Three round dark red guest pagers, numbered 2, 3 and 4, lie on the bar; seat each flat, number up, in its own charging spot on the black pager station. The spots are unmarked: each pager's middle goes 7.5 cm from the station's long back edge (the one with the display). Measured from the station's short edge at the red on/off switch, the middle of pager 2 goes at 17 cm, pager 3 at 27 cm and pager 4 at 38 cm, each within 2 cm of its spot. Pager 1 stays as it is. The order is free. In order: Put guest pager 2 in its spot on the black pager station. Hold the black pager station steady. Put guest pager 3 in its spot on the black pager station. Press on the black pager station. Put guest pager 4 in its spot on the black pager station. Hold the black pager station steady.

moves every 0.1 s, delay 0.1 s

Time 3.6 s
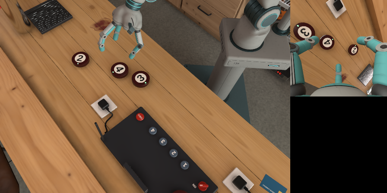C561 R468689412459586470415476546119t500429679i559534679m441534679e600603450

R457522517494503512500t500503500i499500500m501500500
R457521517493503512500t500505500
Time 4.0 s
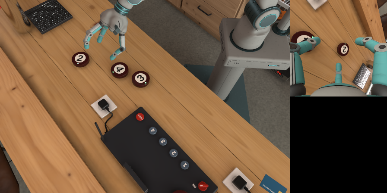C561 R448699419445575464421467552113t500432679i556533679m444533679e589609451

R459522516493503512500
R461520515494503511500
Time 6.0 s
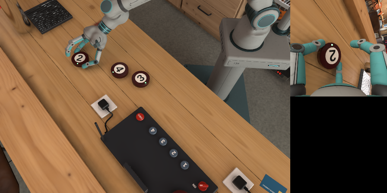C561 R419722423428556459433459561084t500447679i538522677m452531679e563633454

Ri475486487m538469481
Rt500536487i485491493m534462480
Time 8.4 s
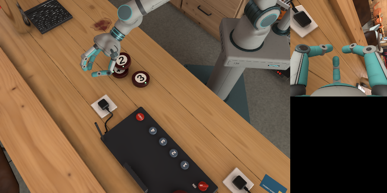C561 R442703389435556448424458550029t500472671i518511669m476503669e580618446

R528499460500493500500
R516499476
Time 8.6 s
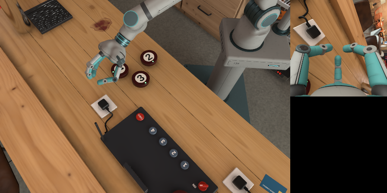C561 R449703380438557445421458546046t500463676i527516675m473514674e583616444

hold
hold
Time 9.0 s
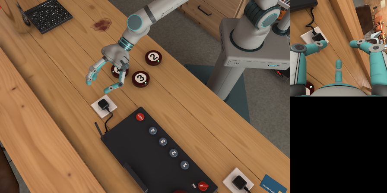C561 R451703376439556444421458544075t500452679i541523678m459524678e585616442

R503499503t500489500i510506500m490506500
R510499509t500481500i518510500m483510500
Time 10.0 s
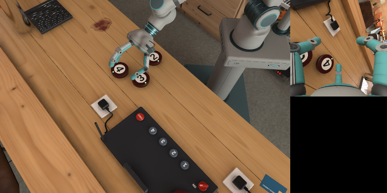C561 R477703398437557447422458547114t500433679i558533678m442533678e606607454

R538504532
R538505533501501499500
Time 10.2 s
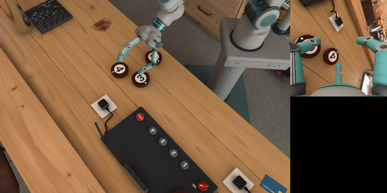C561 R485704405437557448423459548114t500433679i558533678m442533678e614606457

R537506532501501499500
R537507532501502499500
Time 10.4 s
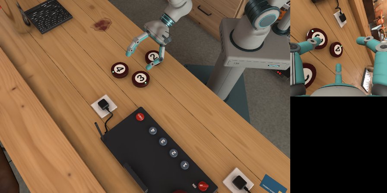C561 R491705411436557448423459549114t500433679i558533678m442533678e623605459

R536508531
R533508529500501498500
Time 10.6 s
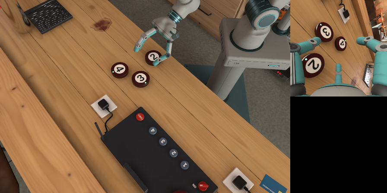C561 R501707420436557450424458550114t500433679i558533678m442533678e631605461

R529507525500501498500
R522506519
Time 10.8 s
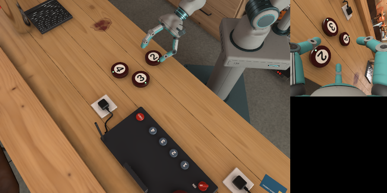C561 R508708426436558450424459551114t500433679i558533678m442533678e638606461

R514505512e509497499
R506503505
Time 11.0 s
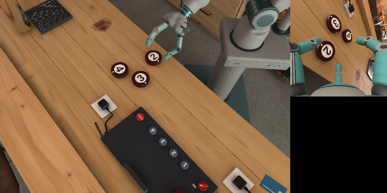C561 R512709430435558450424459551114t500433679i558533678m442533678e643607461

hold
R500500501
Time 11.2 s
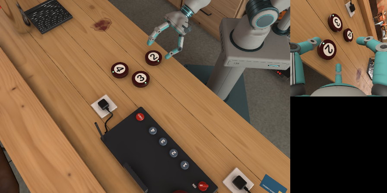C561 R513710430436558450424460551114t500433679i558533678m442533678e643606461

hold
R498503498
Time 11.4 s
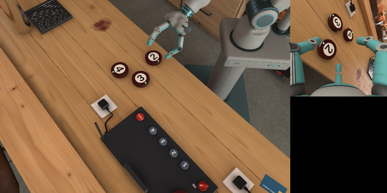C561 R513710430436558450424460551114t500433679i558533678m442533678e643606461

R493508495501501500500
R490514493
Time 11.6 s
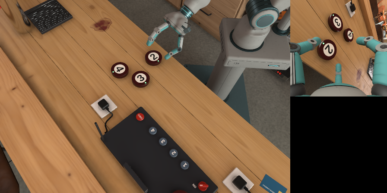C561 R513710430436558450424460551114t500433679i558533678m442533678e642606461

R488519491
R490520492t500511500i490495500m510495500
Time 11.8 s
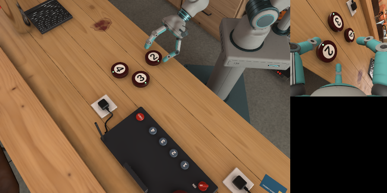C561 R510715428436559451424459551114t500433679i558533678m442533678e639606461

R495517496t500512500i489494500m511494500
R498512499t500512500i489494500m511494500
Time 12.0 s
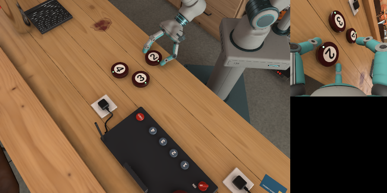C561 R508719426436559451424459551105t500439679i554531679m446531679e633607461

R499507500t500511500i490494500m510494500
R500503500t500510498i488493498m512492498
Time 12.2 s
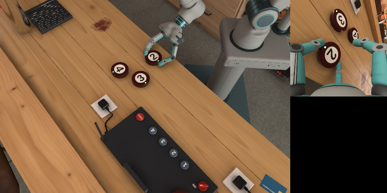C561 R508721426436559451424459551092t500444679i548528679m451530679e631608461

R500503500t500522494i475485491m527481491
Rt500533488i464479482m540472480
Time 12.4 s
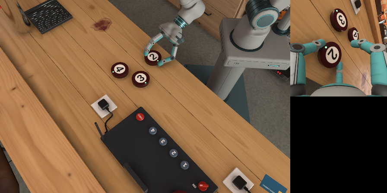C561 R508722426435559451424459551084t500447679i540523678m453531679e631609461

Ri472484485m538470480
Rt500535488i483491492m535464481
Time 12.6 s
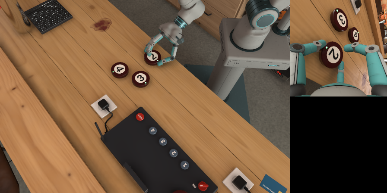C561 R508722426436559451424460551062t500449678i517510667m462536677e631609461

Rt500531490i501501504m522462487
R500498500t500525493i511506509m512464492
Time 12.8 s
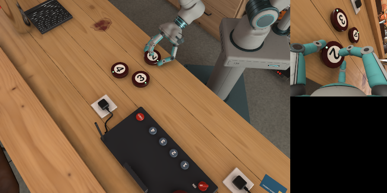C561 R508722426436559451424460551054t500449678i509505663m467538676e631609461

R500493500t500519495i517510510m504466495
R500486498t500514497i518510508m500473497
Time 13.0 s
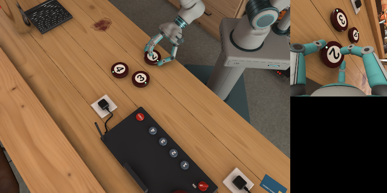C561 R508722426436559451424460551061t500448679i516509669m464535677e631609461

R500478497t501513498i515509506m501480498
R500475495t501514497i509505503m508481497
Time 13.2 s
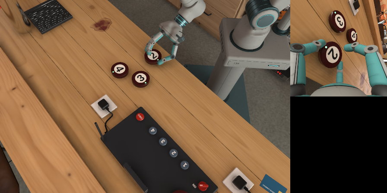C561 R508719426436559451424459551070t500447679i524514673m456531679e632608461

R500477493t501519495i498498498m518478493
R500483493t500526492i486492493m529473488
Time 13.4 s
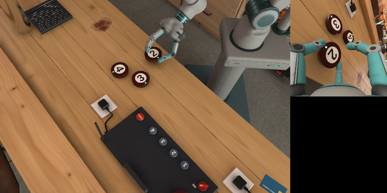C561 R508714425435559451424459551078t500447679i532518676m452530679e636606461

Rt500529491i483490492m532472486
Ri488494495
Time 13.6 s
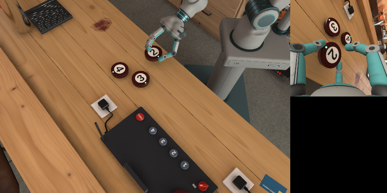C561 R508709423435559451424459551070t500448679i524513672m454531679e638605462

Rt500526492i498499500m525470488
Rt501521494i506504504m518471491
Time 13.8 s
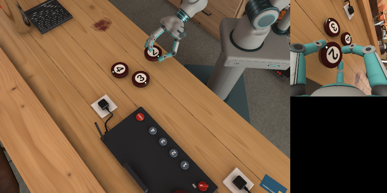C561 R508709423436559451424459551063t500448679i516509669m457533679e638605462

R500498495t501516496i513507506m510475495
R500495484500498500500t501513497i514508506m508478496
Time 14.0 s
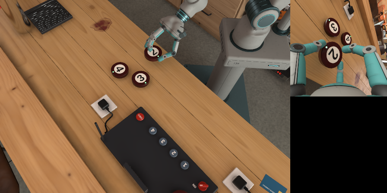C561 R508709423435559451424459551067t500448679i520512671m456532679e638605462

R501493471500496500500t501513497m509480496
R501492459500495500500t501516496i502501500m515479494
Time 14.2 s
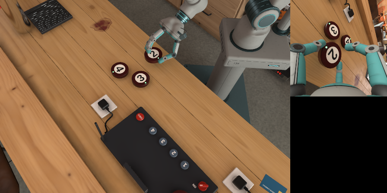C561 R508708418437559450423459550075t500447679i529517675m452530679e638604462

R501491451500494500500t501523494i491495496m525475491
R502492448500493500500t501526492i486492493m530472487
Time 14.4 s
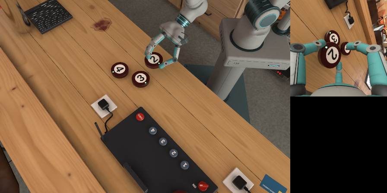C561 R508707408439559448421459546076t500448679i530518675m452530679e636604462

R502492446500493500500t501527492m530472487
R503494446499493500500t501525492i496497498m526472488
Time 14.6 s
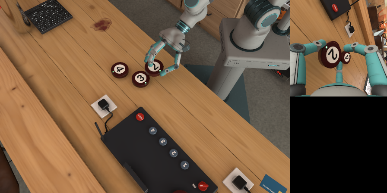C561 R509705396441559445419459542068t500448679i521512671m454531679e634603462

R503496446499493500500t501522494i504502503m521473491
R502497446499493500500t501518495i508505505m516474493
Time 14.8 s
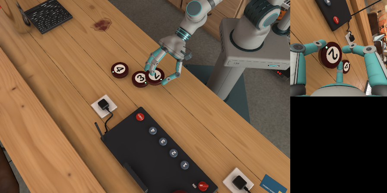C561 R510704384444559442417459538066t500448679i518511670m455532679e630602460

R502497445500492500500t501516496i509505504m514476494
R503497446500492500500t501515497i507504503m512477495
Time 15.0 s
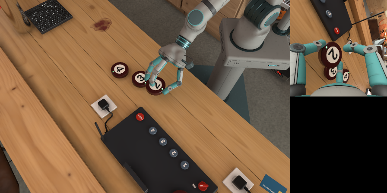C561 R510704372448559439415460534070t500448679i524514673m454531679e625602458

R503497446499493500500t501516496i504502501
R502497446499493500500t501519495i498499499m518476493
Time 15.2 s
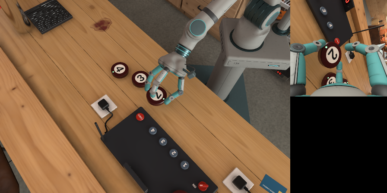C561 R511703360451560436413460529074t500447679i528516675m453530679e620602453

R502497446499493500500t501521494i495497497m521475491
R503498446499493500500t501523494i494496497m523474491
